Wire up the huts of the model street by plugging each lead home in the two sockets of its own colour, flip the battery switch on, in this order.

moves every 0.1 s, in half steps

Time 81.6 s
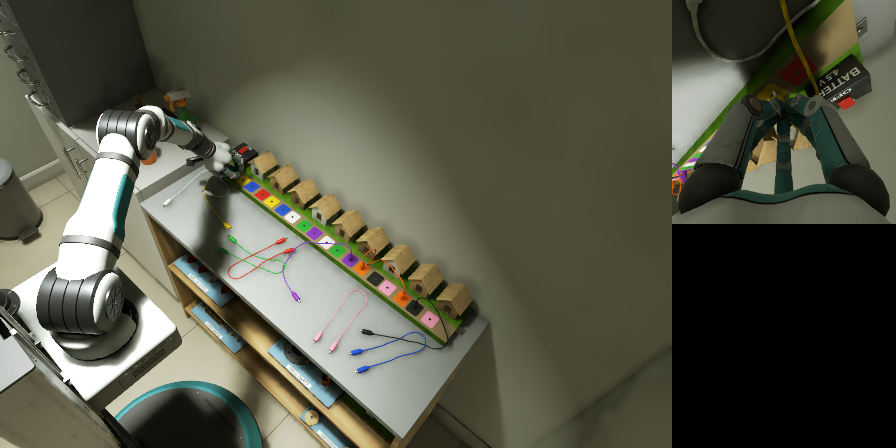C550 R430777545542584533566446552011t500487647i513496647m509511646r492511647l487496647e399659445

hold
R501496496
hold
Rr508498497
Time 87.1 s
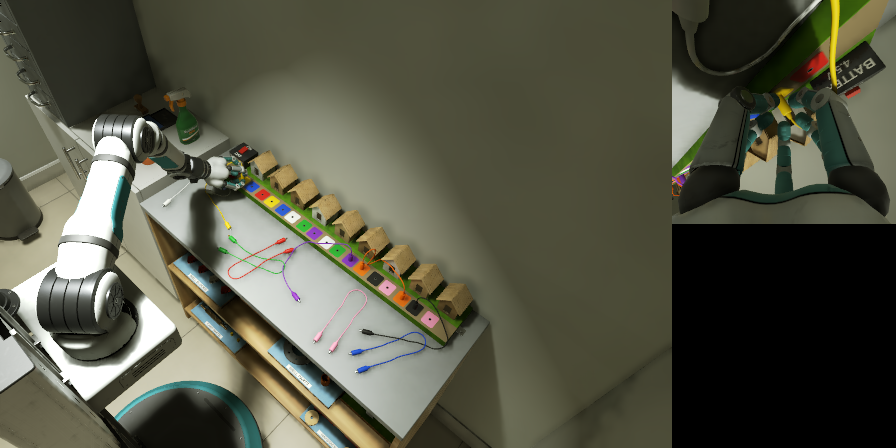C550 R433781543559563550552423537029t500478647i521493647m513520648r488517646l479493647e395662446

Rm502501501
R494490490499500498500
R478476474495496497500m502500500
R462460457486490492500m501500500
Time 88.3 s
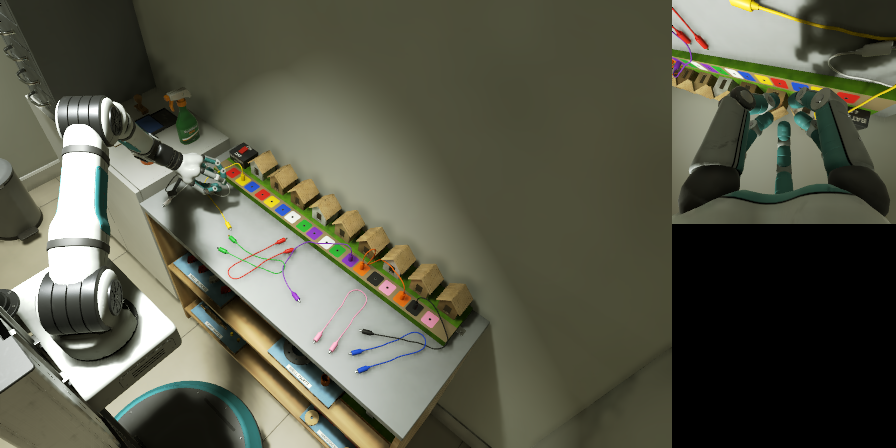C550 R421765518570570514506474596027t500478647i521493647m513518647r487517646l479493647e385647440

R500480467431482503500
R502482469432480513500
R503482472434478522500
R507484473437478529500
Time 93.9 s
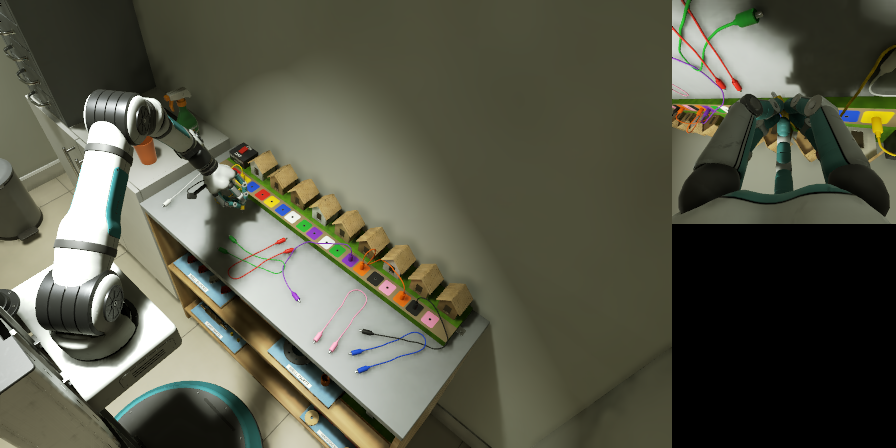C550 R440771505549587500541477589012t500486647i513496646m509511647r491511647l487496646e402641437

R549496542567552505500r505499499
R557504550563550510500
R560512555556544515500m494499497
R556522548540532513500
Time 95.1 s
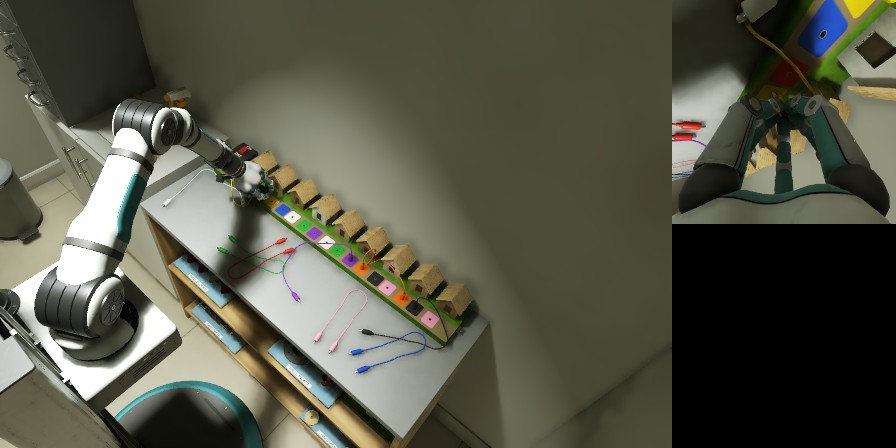C550 R458777522547584526575446539011t500486647i513496646m508511646r492511647l487496646e414648439

R524504488r506499497
R516504494
R509506498
R507504498502500499500
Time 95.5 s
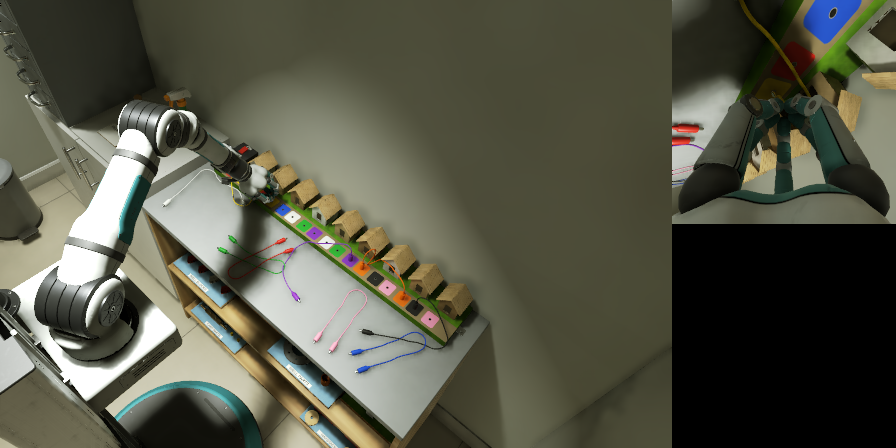C550 R462778521546584528576446537011t500486647i513496646m508511646r492511646l487496646e416648438

R502502494507500489500
R496500491509500480500
R490502491513500474500m494499499
R490504491516500471500r506499498
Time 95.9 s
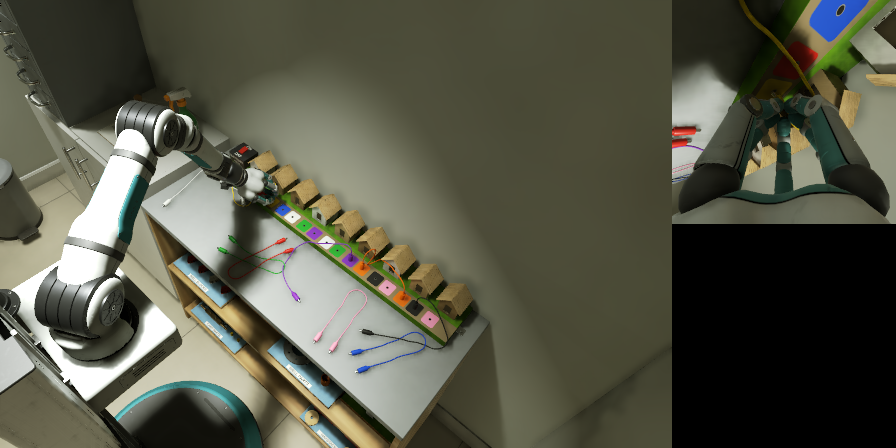C550 R462779520556576533569435533011t500486647i513496646m508511647r492511646l487496646e413649439

R487506493518500472500
R487506493517500474500
R489506493511500480500
R491508494503500495500m494498497
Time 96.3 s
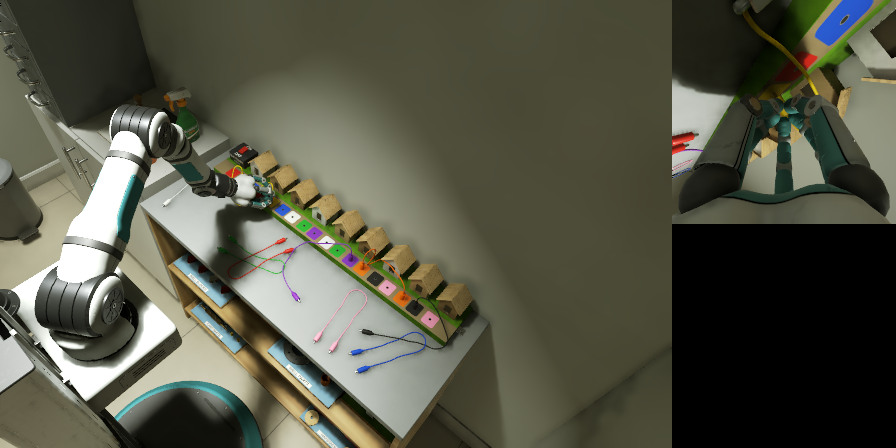C550 R460780519568561540556421525012t500486647i513496646m508512648r492512647l487496646e409654442

R493506494499500504500
R497504495497500503500
Rm494497496r506497497
Rm494496496
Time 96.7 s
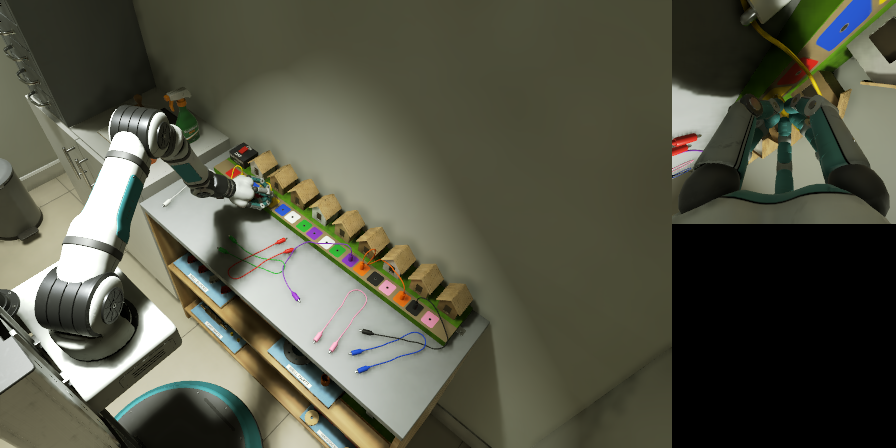C550 R459781519568562540556421526013t500486647i513496646m508512647r492512647l487496646e408654442

Rr506496497
hold
hold
R502504494499500504500m493496496r505496497
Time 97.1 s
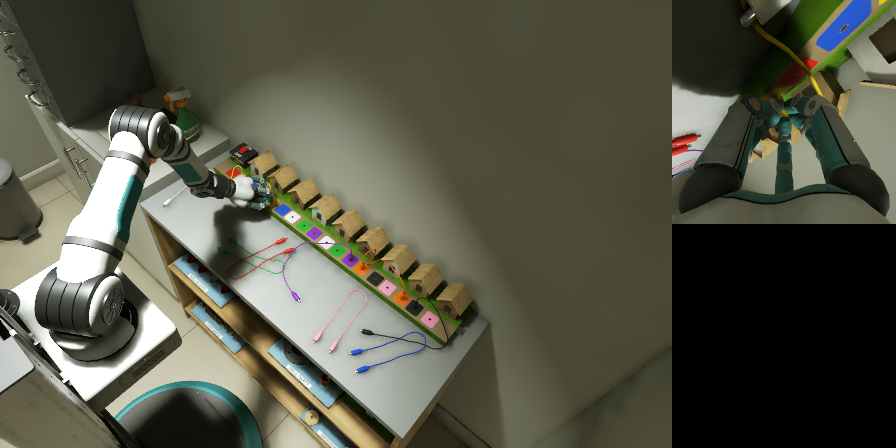C550 R459781519568562540556421526012t500486647i513496646m508512647r493512647l487496646e408654442

R500508494496500507500
R500510492494500509500m493495496
R500512494493500511500r505495497
R500514494r505494497
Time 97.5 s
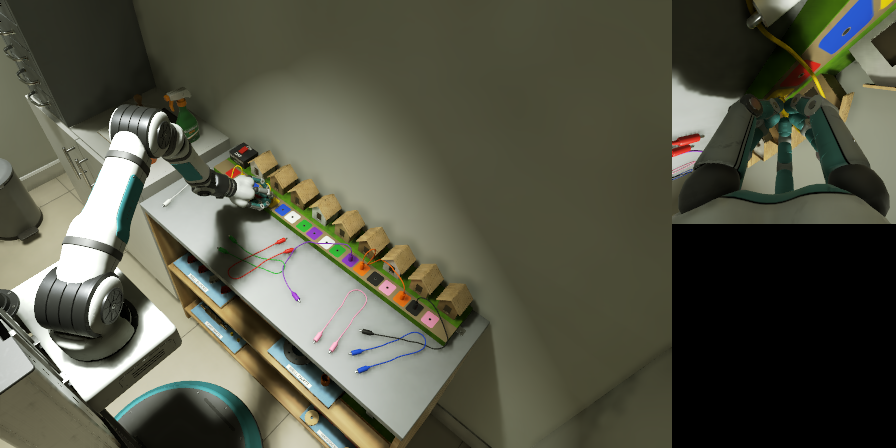C550 R458782518565566539560425528013t500486647i513496646m508512647r492513647l487496646e409653442

R502516494
R502514494r505493496
R503512497
Rm493493496r506491495
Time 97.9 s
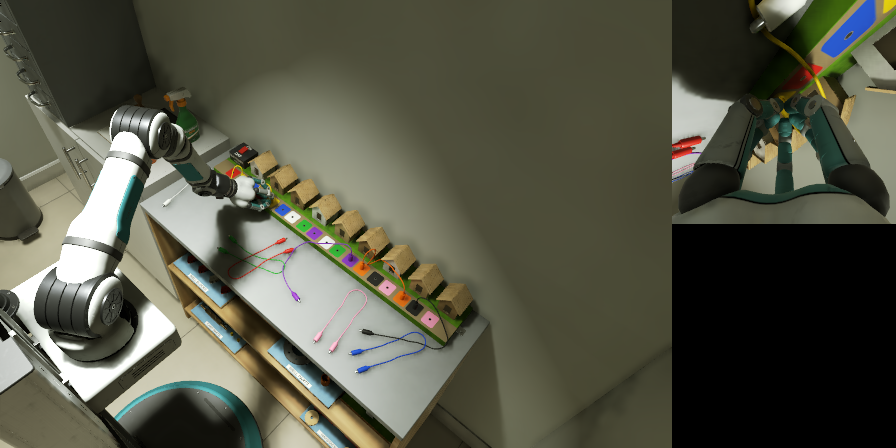C550 R459782519564566539560425528014t500486647i513496646m507513647r491514648l487496646e409654442

hold
Rm494493496r506490495
Rm494492496
Ri501500501m495493496
R503508495499500502500t500496500i504499500m497496496r504493495l496499500
R505500497501500498500t500493500i507498500m501500496r502497495l493497500
R505496497501502496500t500493500i507497500m502502496r500499495l492497500
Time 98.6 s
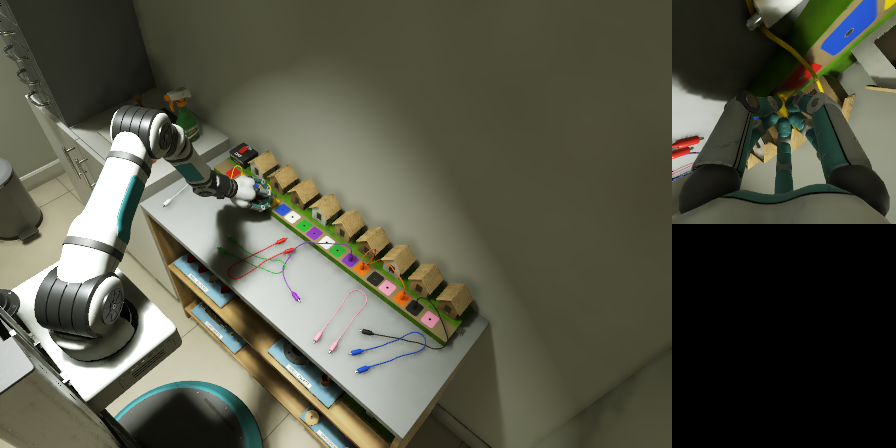C550 R459782519565565539559424527015t500482647i517495646m508511644r491511645l483495646e409654442

R501494496503500497500t500495500m502504498r499501496
R501492496503500497500m502505500r498502498
Ri501500500m503505501r497505502
R501496498m503505502r497505504
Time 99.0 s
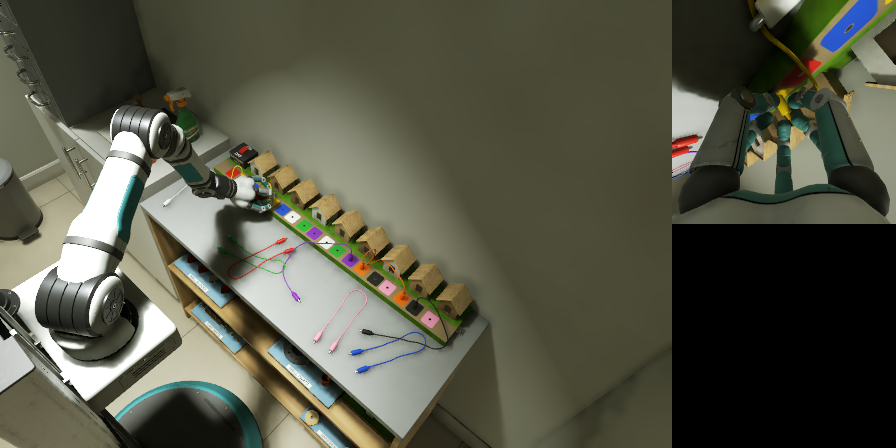C550 R459781519567563540557422526022t500478647i520493647m510515643r489514643l479493646e409654442

Rm503505503r497504504
Rm503504503
Rm503504503r499501501
hold
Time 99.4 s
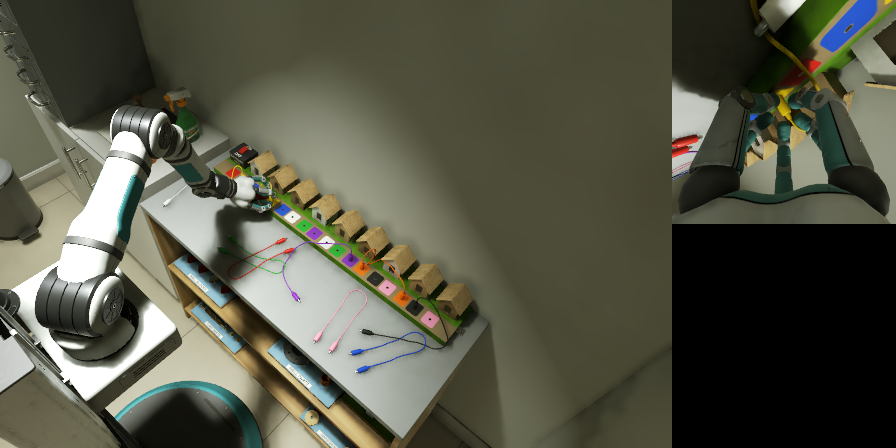C550 R459781519567563540557423526028t500478647i520493647m513518646r487517647l479493646e409654442

hold
hold
R480482482498498501500t500499500i502499500m503502501r499502500l499500500
R457468466493496502500t500495500i505498500m505505501r497505500l496499500
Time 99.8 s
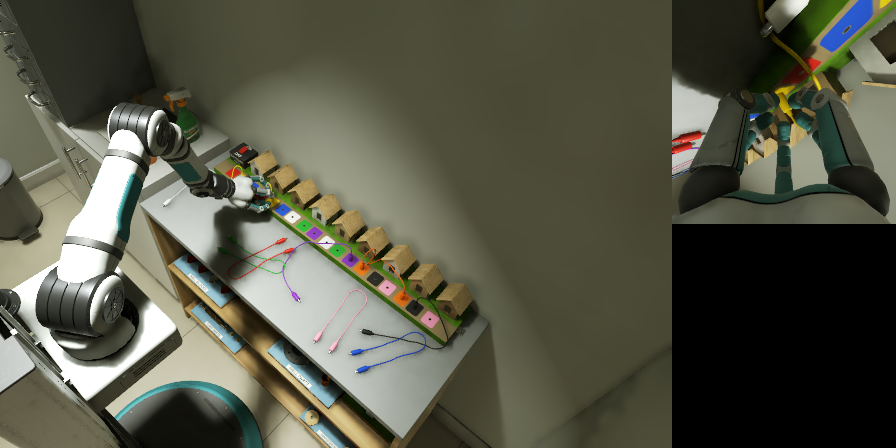C550 R457779517566564540558423528030t500478647i521493646m514520647r487518647l478493646e408652442

R438458445488500507500t500492500i508497500m506507500r495507500l493498500
R434460429482510514500i507498500m503504499
R439466424479520524500
R449478425479528532500
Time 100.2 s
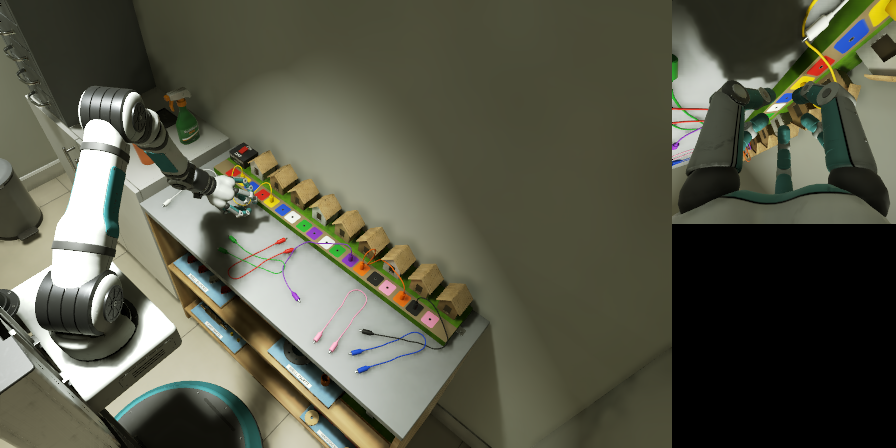C550 R443772502560576525569435531044t500470647i528491646m518525646r482524647l472491646e402638435

R459486429484532537500
R466490433487532540500
R471494437491534543500m499500500
R475498438494536546500
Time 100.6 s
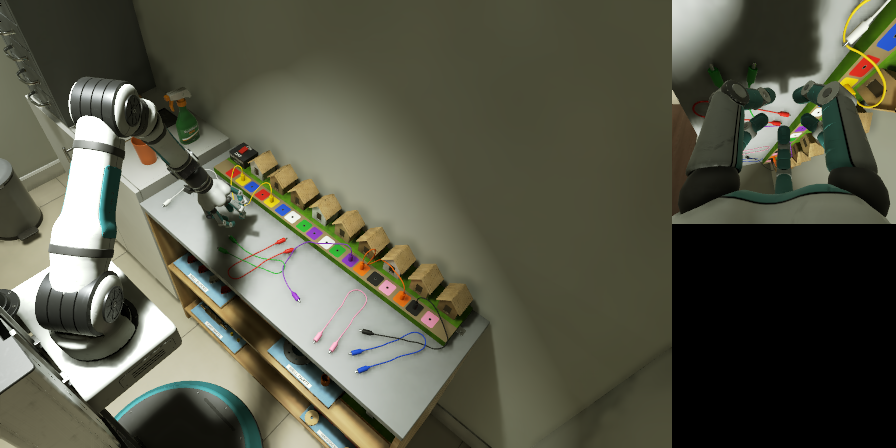C550 R435771488539592507590461516045t500470647i529491646m518525646r482524647l472491646e403629429

R479500439498538547500
R481504439500538546500
R484508444502536540500
R486510449504534534500
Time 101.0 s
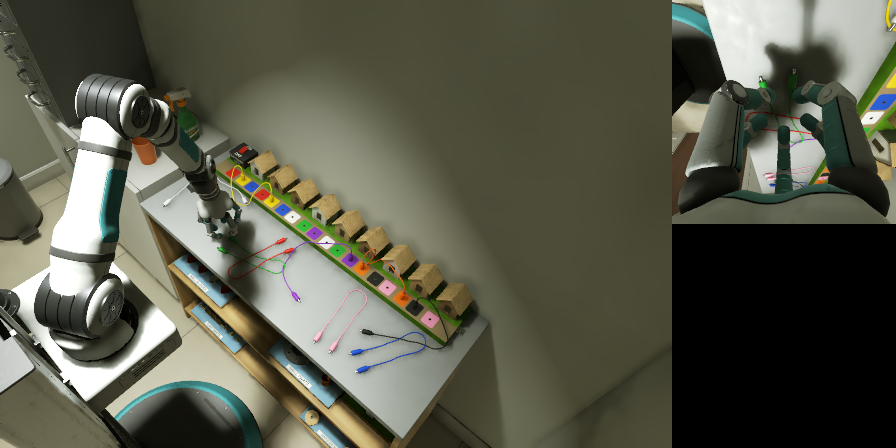C550 R430773476511599501599490491044t500470647i529491646m517525646r482524647l472491646e410624423

R488516458502526525500
R492520467500518516500
R495516480497508510500
hold
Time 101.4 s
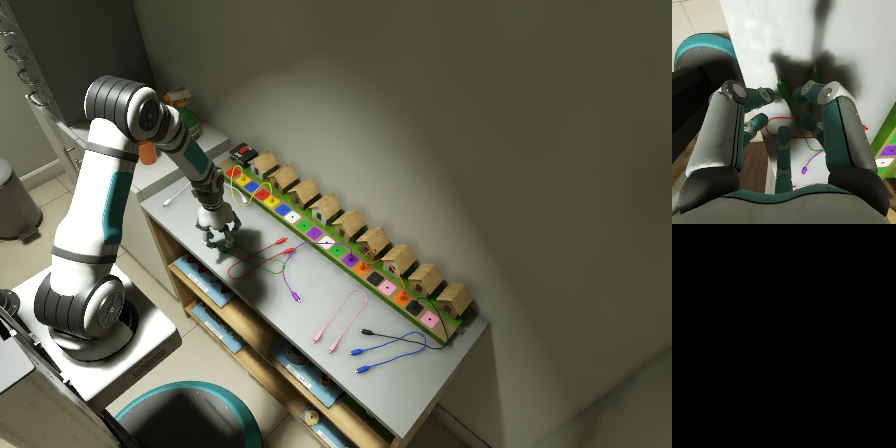C550 R428776471500600500598500480044t500470647i529491646m517525646r482524647l472491646e414624422

hold
hold
R501516498
R501538498
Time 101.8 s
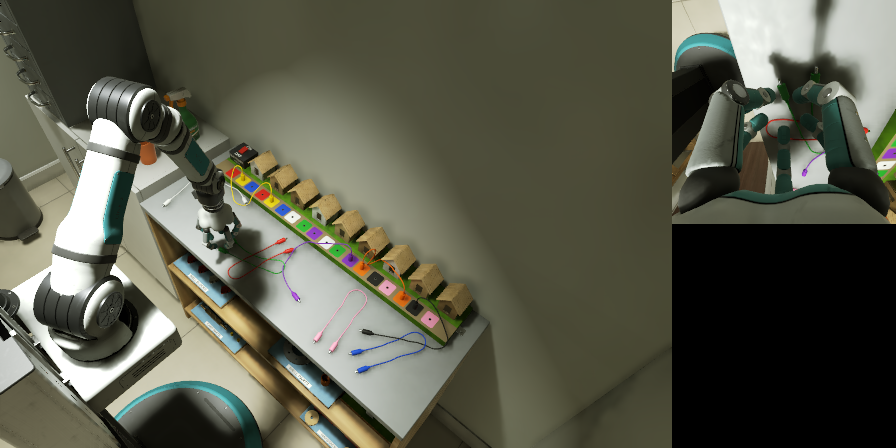C550 R428779470500600500598500480044t500470647i529491646m517525646r482524647l472491646e414625423

R501550498500502500500
R501548498
R499542496
R499536498
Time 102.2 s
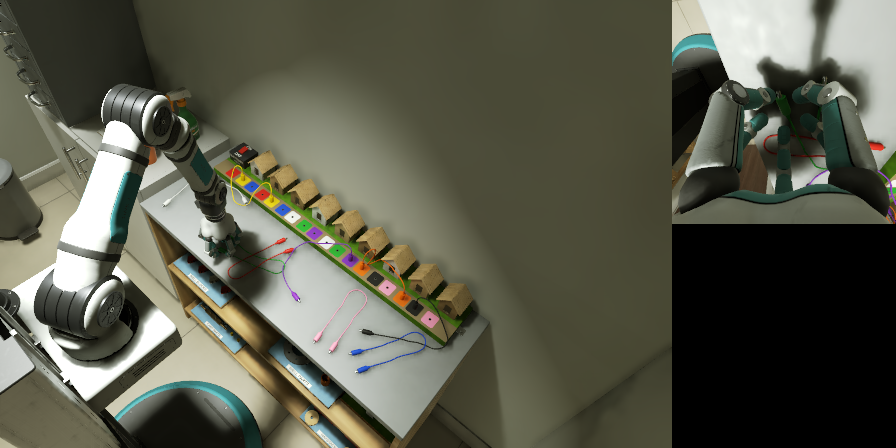C550 R428789470500600500598500479044t500470647i529491646m517525646r482524647l472491646e416633429

R499526498
R501516498
hold
R501502498501500498500
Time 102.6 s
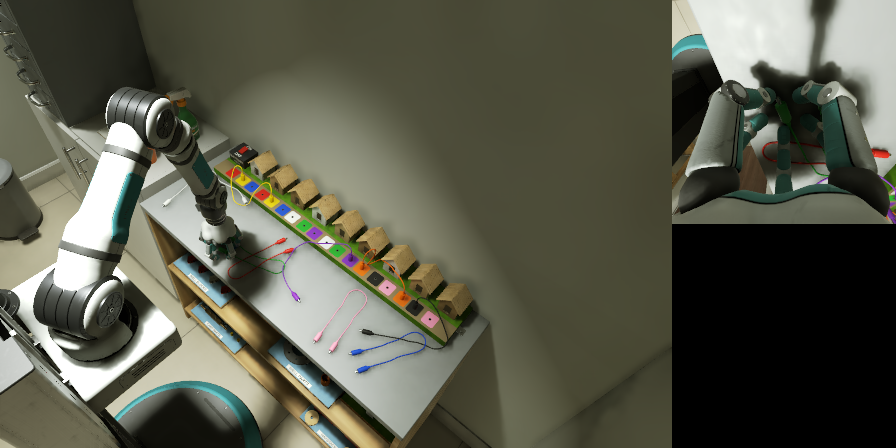C550 R428792471500600500598500479044t500470647i529491646m517525646r482524646l472491646e417636431

hold
Rr501500500
Rt500501500i499500500m500499500r501499500l501500500
Rt500505500i496501500m498496500r503496500l504501500
Rt500508500i492502500m496493500r505494500l508502500
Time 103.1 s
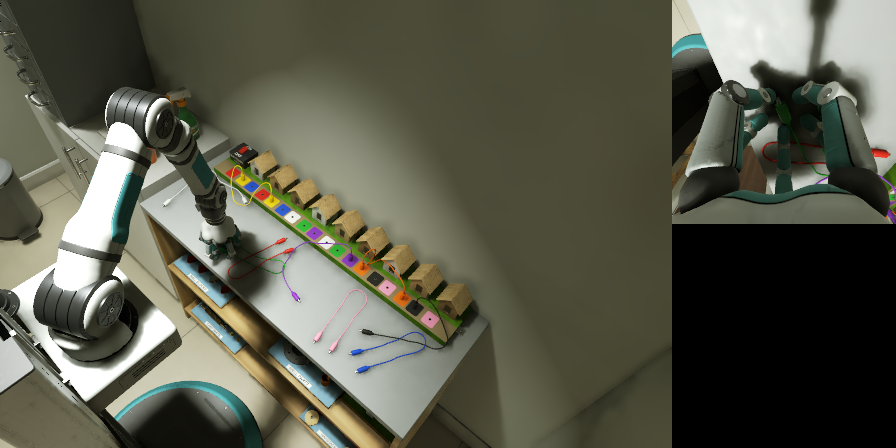C550 R428792471500600500598500479042t500471646i528491646m517524646r483523646l473491646e416636431

Rt500511500i490503500m494492500r507492500l510503500
Rt500512500i489504500m493491500r507491500l511504500
Rt500512500i489504500m493491500r507490500l511504500
Rt500503499i498501499m498497499r502497499l502501499
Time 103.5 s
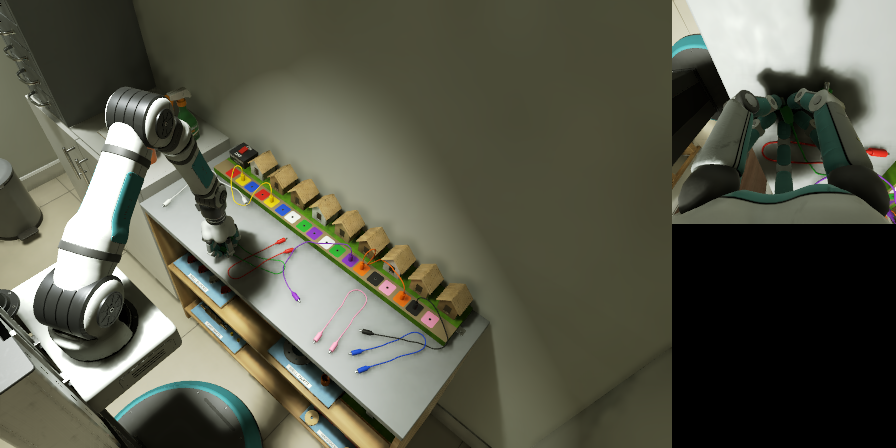C550 R428791471500600500598500479023t500482648i519494648m512516648r488517648l484495647e416636431

Rt500504496i493502495m496494495r505494495l504501496
Rt500508493i488503491m493490491r508489491l507502493
Rt500510493i486504491m492489491r509488491l509503493
Rt500513494i485504492m490489492r511487491l510503495
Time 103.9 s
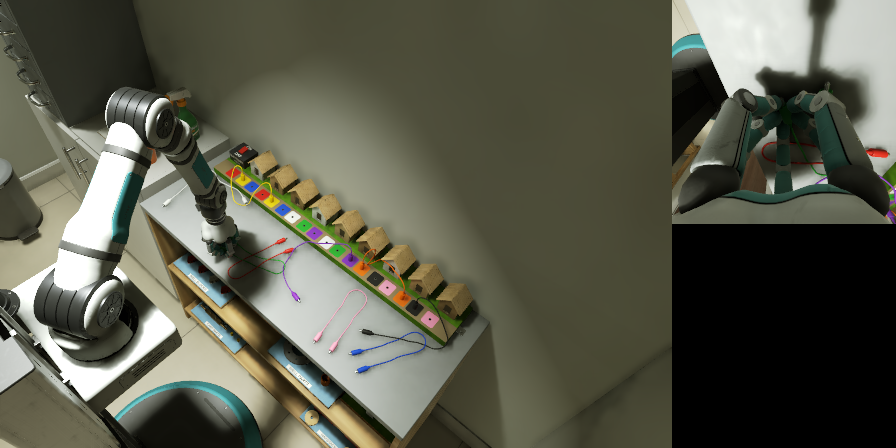C550 R428792471500600500598500479020t500481646i517497645m511512644r487515646l491497641e416636431

Rm491491494l506502498
Ri486502494
hold
hold
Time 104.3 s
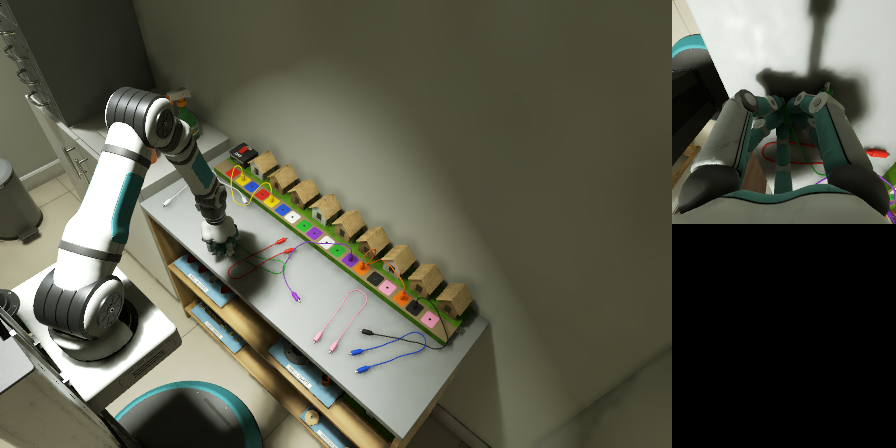C550 R428792471500600500598500479020t500482646i516497645m511512645r487515646l492497642e416636431

R504496493500506500500
R508490492500514500500
R513486491500526500500
R518484488500536500500
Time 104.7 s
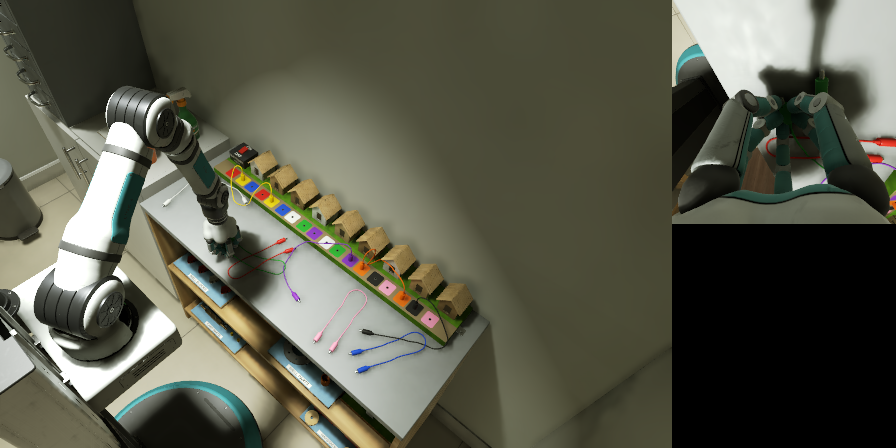C550 R430790470500600500594500466020t500482647i516497645m511512645r487515646l492497642e417635430

R522484485500548500500
R526484486500556500500
R531488485500564500500
R534492482501568498500
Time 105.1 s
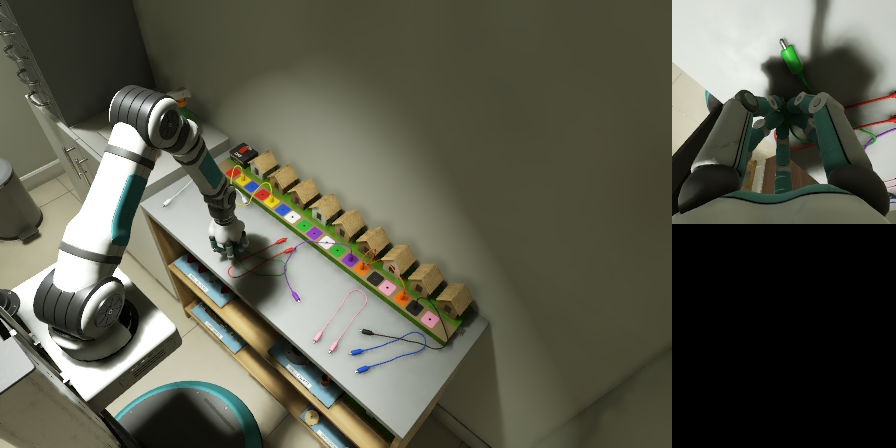C550 R436788467500600500571500430020t500482647i516497645m511512645r487515646l492497642e420632427

R534496480501572498500
R534496480500572500500
R536498481500572500500
R536500482500570500500
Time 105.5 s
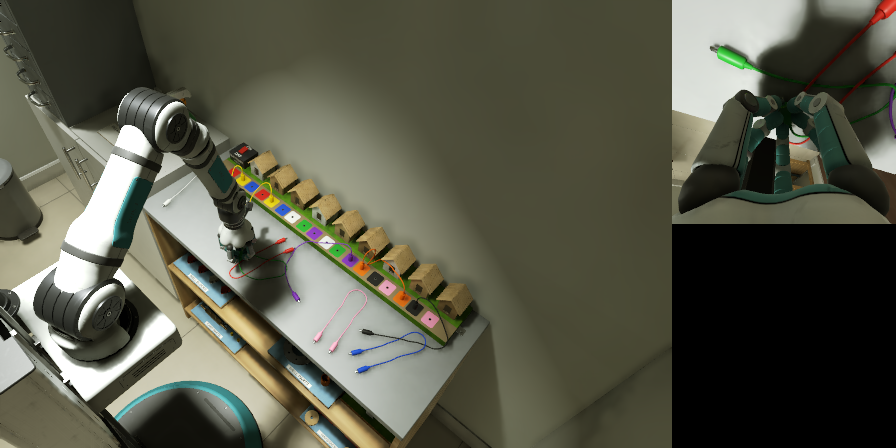C550 R444787463500600500526500403020t500482647i516497645m511512645r487515646l492497642e425632425

R531504483500566500500
R527506484501560498500
R524508486501552498500
R520510487500544500500
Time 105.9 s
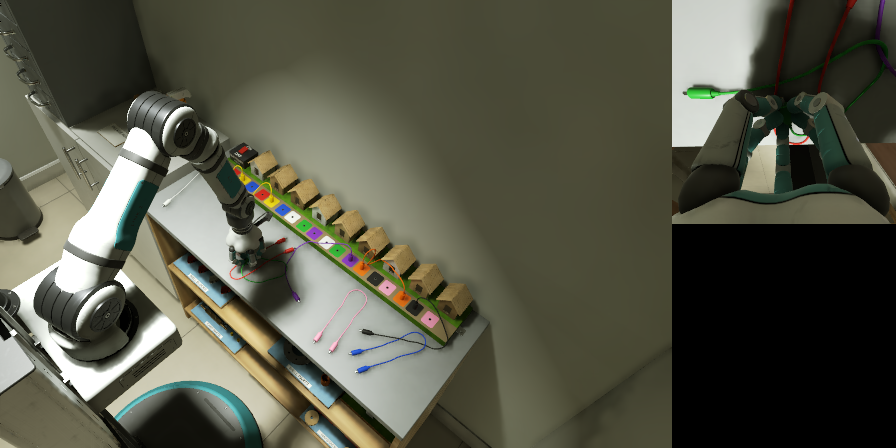C550 R449789461500600500484500401020t500482647i516497645m511512645r487515646l492497642e429633424

R515512489500530500500
R510512492500518500500
R505506497500510500500
hold
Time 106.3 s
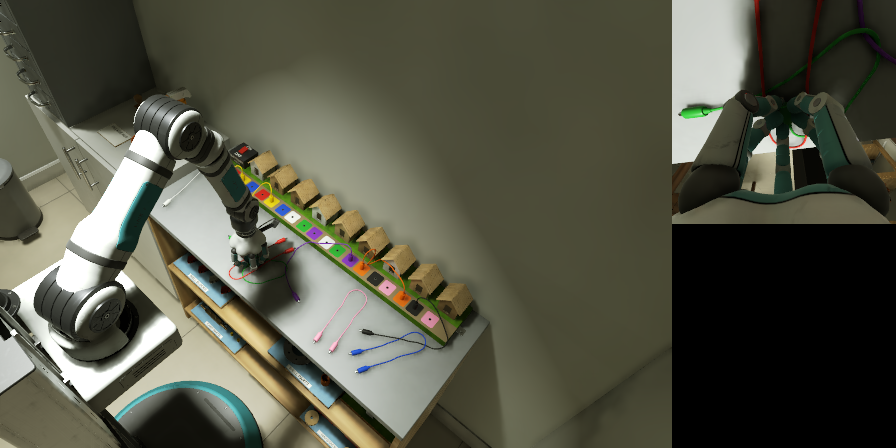C550 R451791460500600500471500404020t500482647i516497645m511512645r487515646l492497642e431635424

hold
hold
hold
hold
R499500498
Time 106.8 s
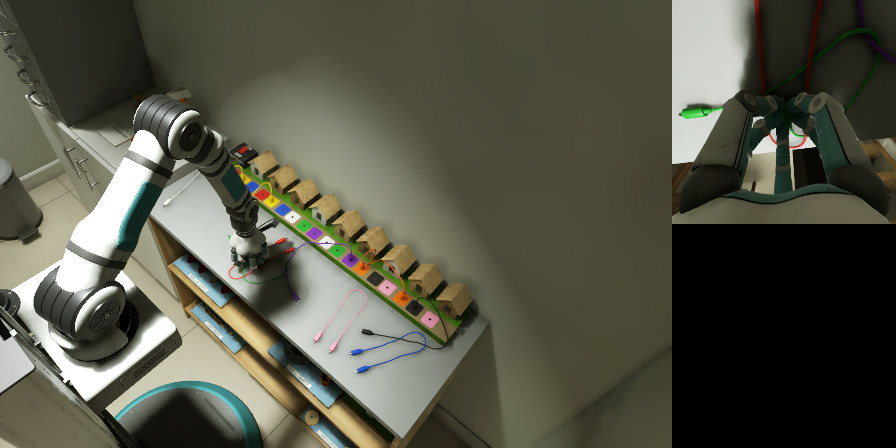C550 R451791460500600499471500404020t500482647i516497645m511512645r487515646l492497642e431635424

hold
hold
hold
Rt500510495i488501494m492492495r510489493l503501498
Rt500503497i496499497m497499498r505496496l496499501
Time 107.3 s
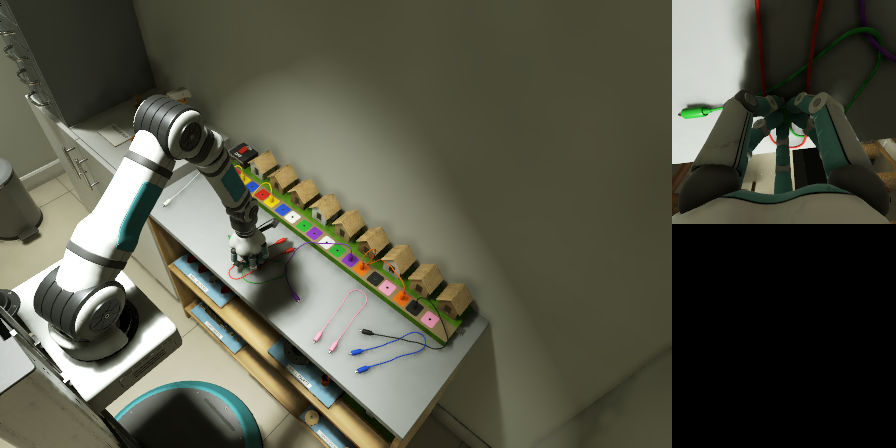C550 R451792460500600499471500404020t500482647i516497645m511512645r487515646l492497642e431635424

Rt500495499i505496500m502506501r500504499l487496504
Rt500493500i508495501m504509502r498506500l484495505
Rt500493501i509495502m504510502r498507501l486495504
Ri506497501m503507501r498506501
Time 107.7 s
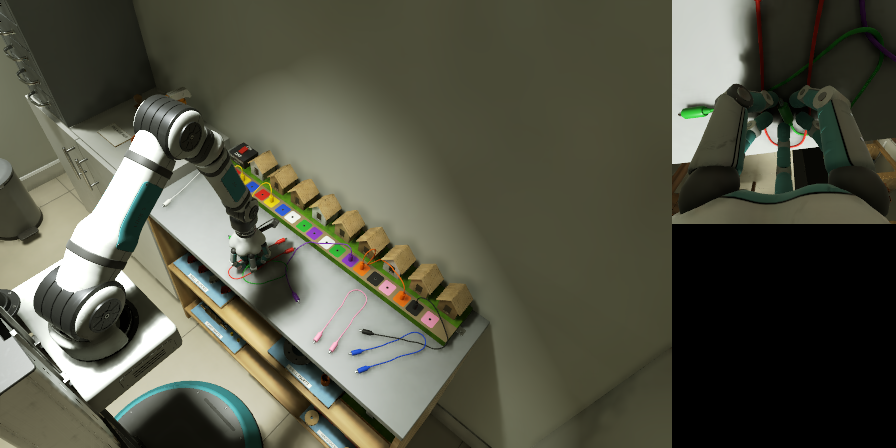C550 R451792460500600499471500404034t500474647i524492646m515520647r485520646l477492646e431635424

Rt500498500i502499500m502502500r499502500l497499500
hold
Rt500501500m500499500r500499500
hold
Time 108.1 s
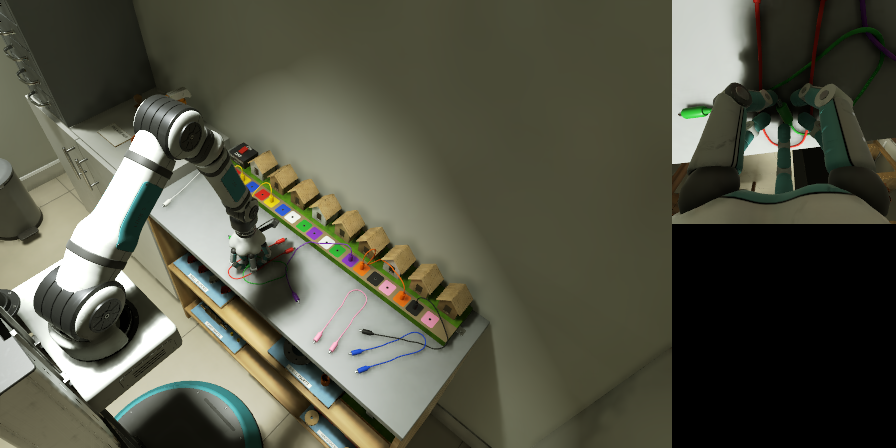C550 R451792460500600499471500404037t500474647i525492646m516521646r485521646l475492646e431635424

hold
R499484498
R496466499
R496442501
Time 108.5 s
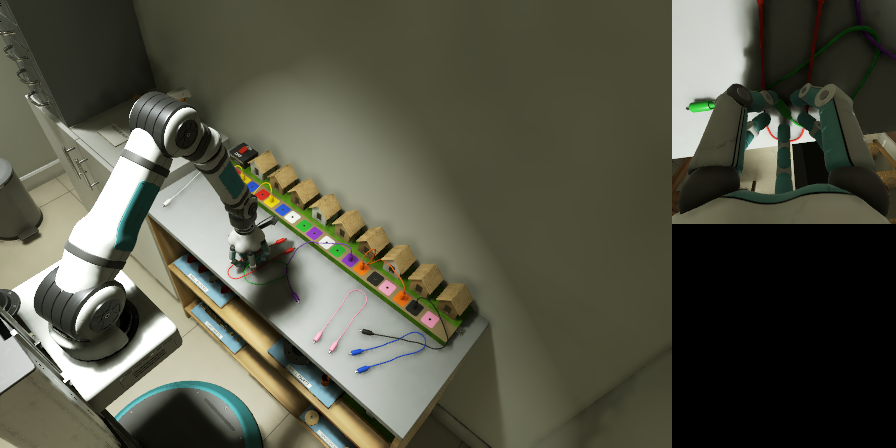C550 R451787460500600500471500404036t500474647i525492646m516521646r485521646l475492646e430633423

R494432500
R496450499
hold
R501498498
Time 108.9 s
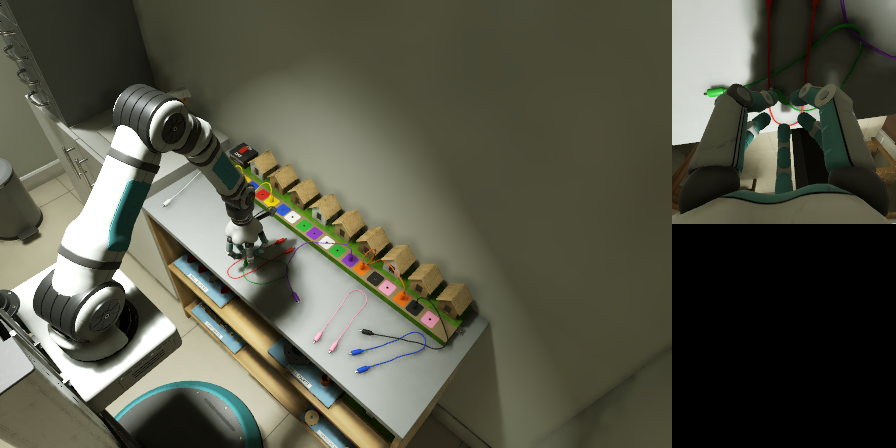C550 R450779460500600500471500404036t500474647i525492646m516521646r485521646l475492646e427626418

hold
R501496498502502501500t500503499i499500500m499499500r501499500l501500500
R502482499508512500500i496501500m497497500r502497500l504501500
R508468502516526500500t500503500
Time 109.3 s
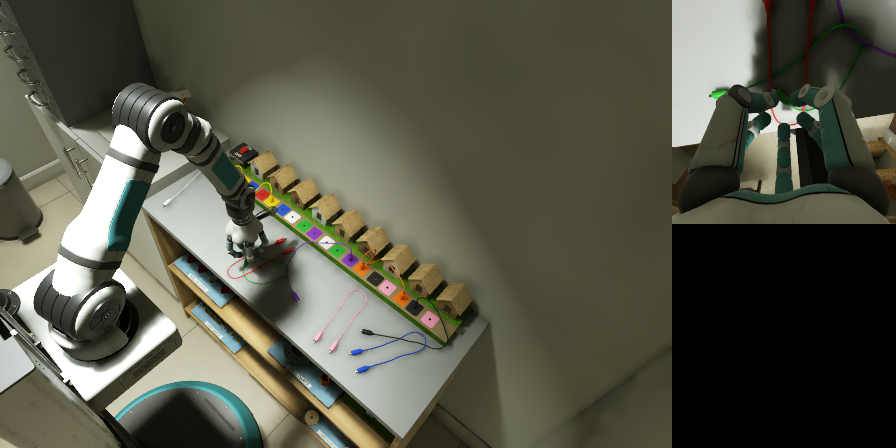C550 R450777461500600503466503406032t500477646i523492646m514520647r486520647l477492646e427625417

R512466509527542499500t500502499i497501499m498497499r502497499l503501499
R513472514532550496500t500505499i495502498m497495498r503495498l505502498
R514480516531532485500t500501500i500501500m500499500r500499500l499500500
R513486520527512474500t500502500i496501499m498497499r502497499l503501499
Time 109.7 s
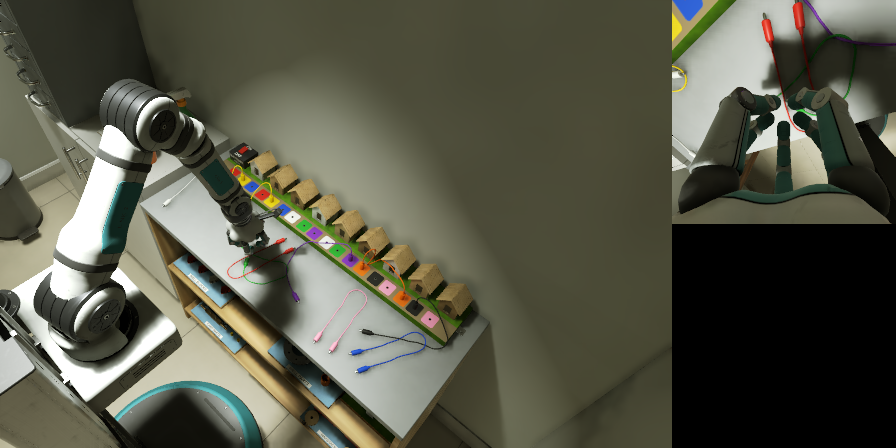C550 R454772465511597524444526421025t500480646i520494645m512516646r488516646l480493645e425619412

R510492525528504466500t500498501i501499501m501502501r499502501l499500501
R511496528526510463500l499500501
R514502524522530471500m501502501r499502501
R515508521520548480500i501500501
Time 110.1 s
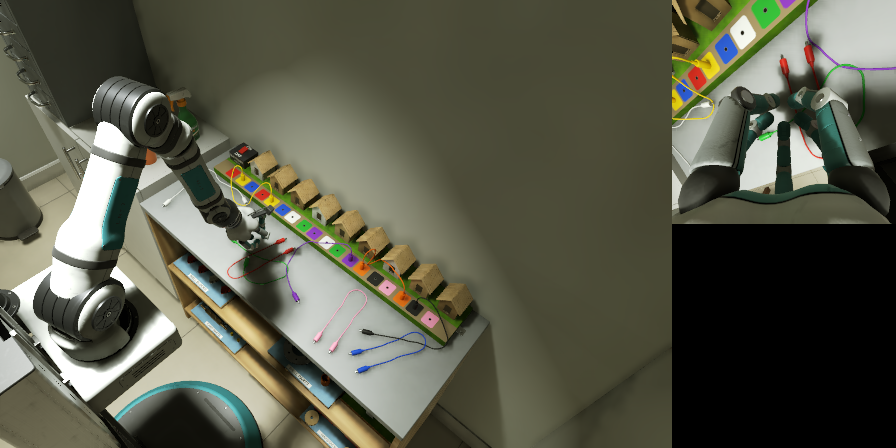C550 R457771471536586536441551437027t500478647i520493646m513518646r487518646l479493646e421621416

R514516516516550488500
R516522517510540492500
R513518512507524498500
R505508503502510499500
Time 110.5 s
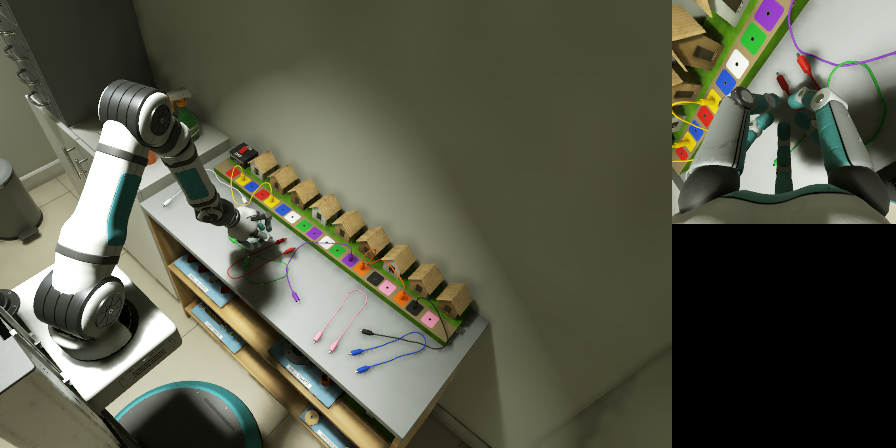C550 R460775474549582531430557457027t500478647i521493647m513518646r487518646l479493646e418627423

R501500498
hold
hold
R515512506
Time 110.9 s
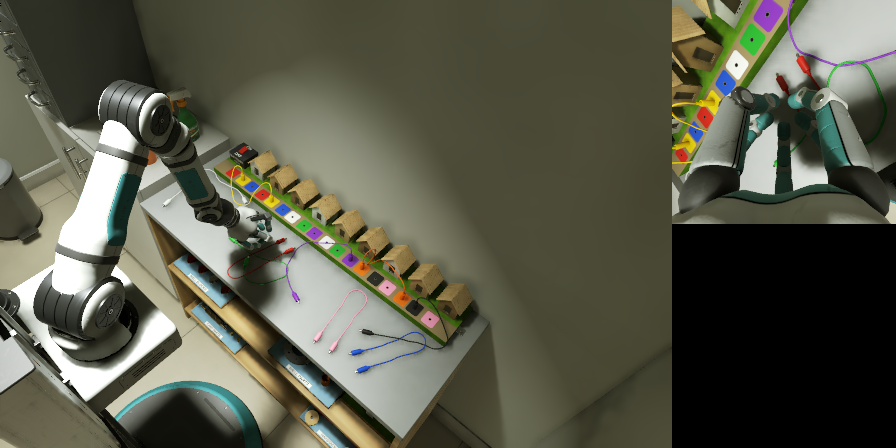C550 R461775474549582530431558457027t500478647i521493647m513518646r487518646l479493646e418628424

R540532523
R549546527
R540548521501498502500
R524542512
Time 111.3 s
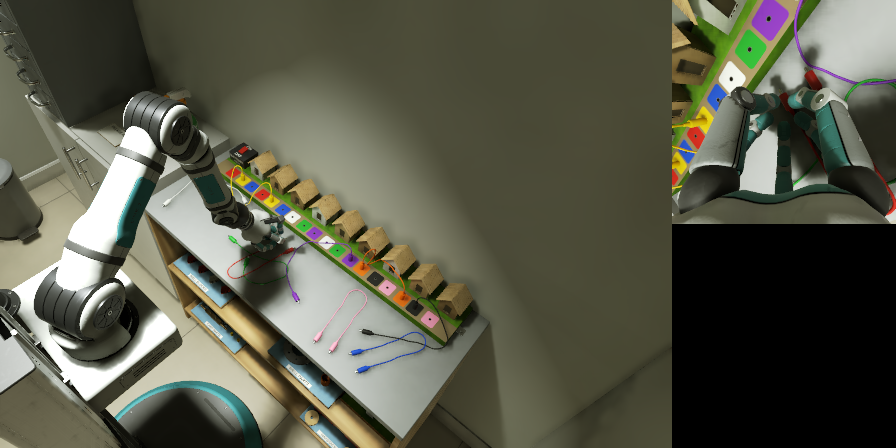C550 R469785480548582531430557456028t500478647i521493647m513518646r487518646l479493646e425636428

R513534505
R506524502
R502514499
R501506498
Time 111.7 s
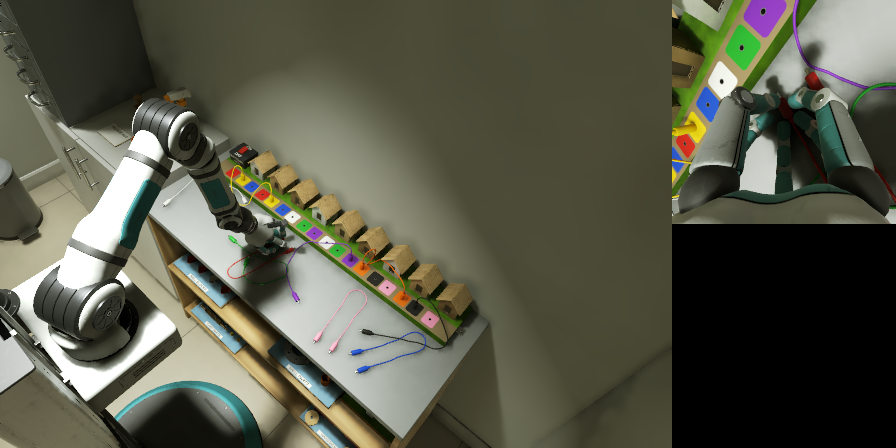C550 R470790481548582531430557456026t500478647i521493647m513516646r487517646l479493646e427642431

hold
R501502498
Rm501503501
Rr499503502
Rt500504500i496501500m498499501r501499501l503501500
Rt500505500i495502500r502498501l504501500
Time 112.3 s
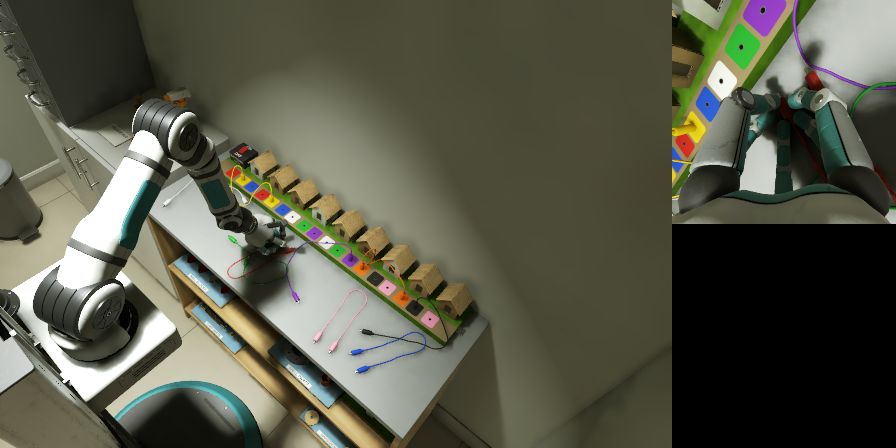C550 R470790481548582531430557456023t500480647i519494647m512515646r488515646l480494646e427642431

Rt500505500i495502500m498498501r503498501
Rt500505500i495502500m497498501r503497501l504501500
Rt500504500i496501500m497498501l504501501
Rm499500500r501500500l504501500
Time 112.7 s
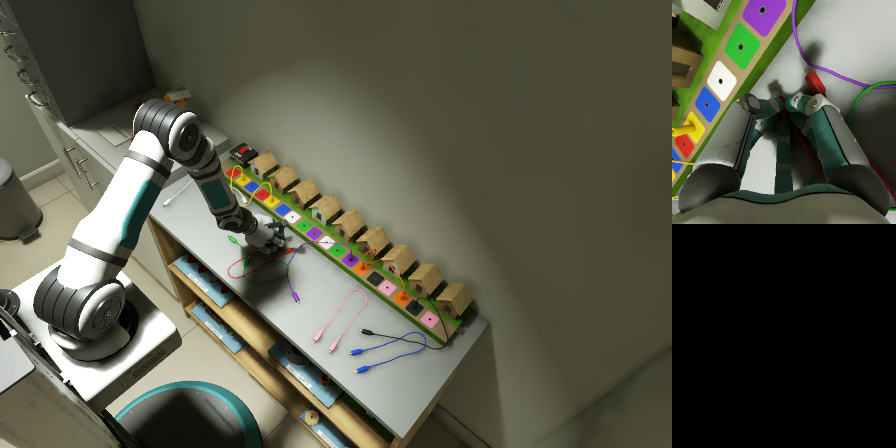C550 R470790481548582531430557456014t500486647i514496647m510512647r490512647l484495647e427642431

Rt500502499i496501498m498498498r503498498l503501498
Rt500501500i499500500m498499500r502499500l502501500
hold
Rm497499500r502499500
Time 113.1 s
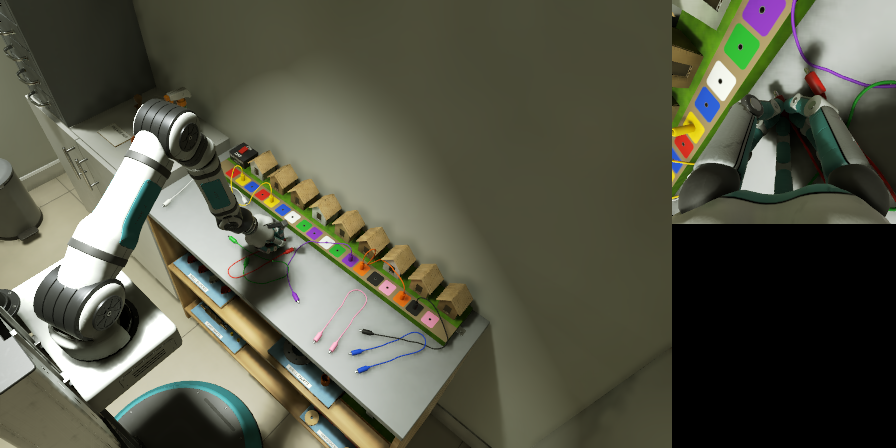C550 R470790481548582531430557456012t500487647i513496647m509511647r491511647l487496647e427642431

Rm497499500r503499500l501500500
Rr503499499
hold
Rm496500499r503500499
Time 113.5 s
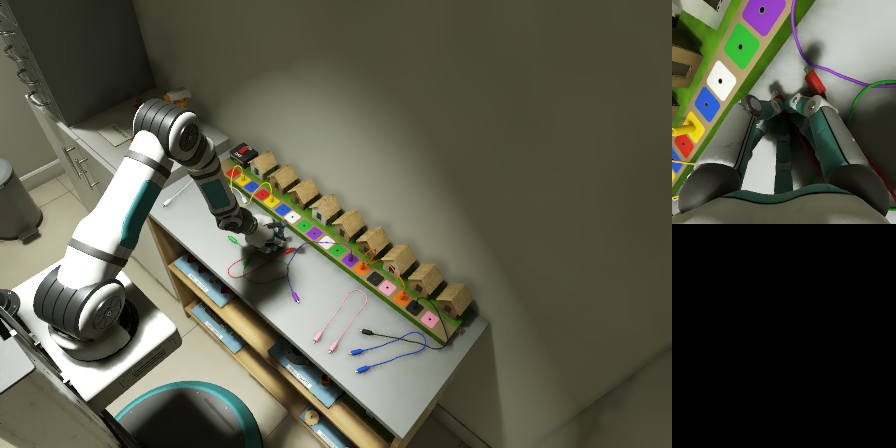C550 R470790481548582531430557456011t500487647i513496647m509510647r491510647l487496647e427642431

Rr504500499
R501490498
R501480498r504500499
R495456497502500499500m496500498r504500498
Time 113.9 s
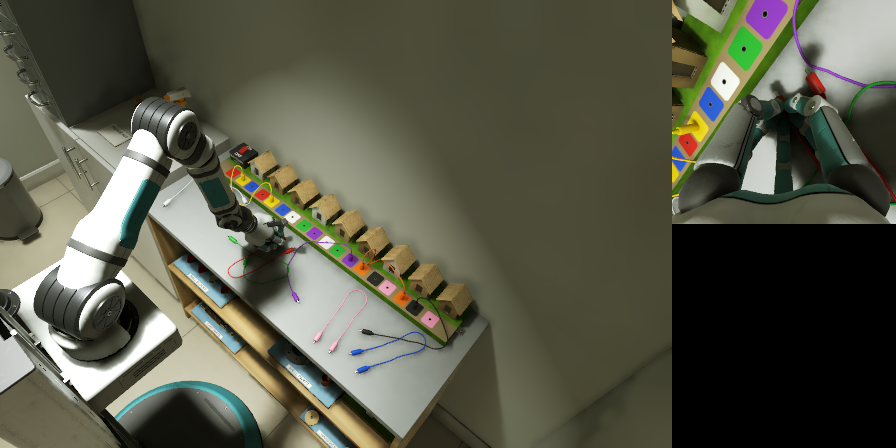C550 R470788480548582531430557456011t500487647i513496647m509511647r491511648l487496647e427641430

R489432493505498497500
R482406491507496496500r505500498
R478386490509496496500m495500498r505500498
R471376484511496497500
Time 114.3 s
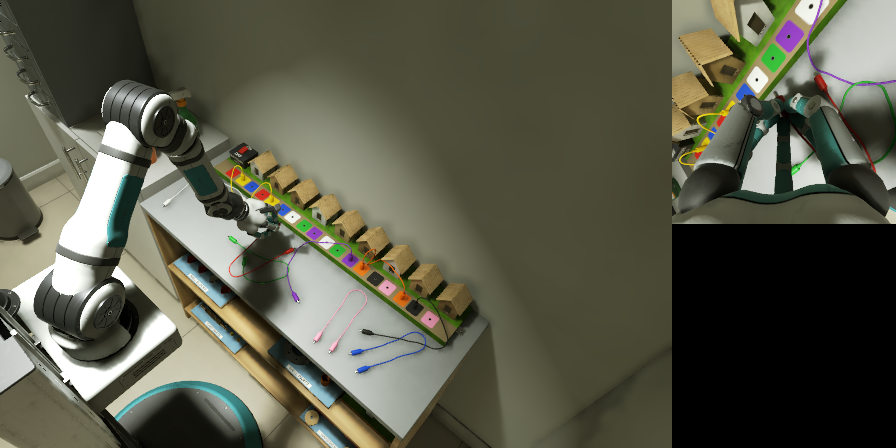C550 R466767479549579537433562458012t500487647i513496647m509511647r491511647l487496647e421626421

R465376474512496495500m495499498
R457382466512494495500r505499498
R449386460512492495500m495499498
R449386458514492495500r506499498
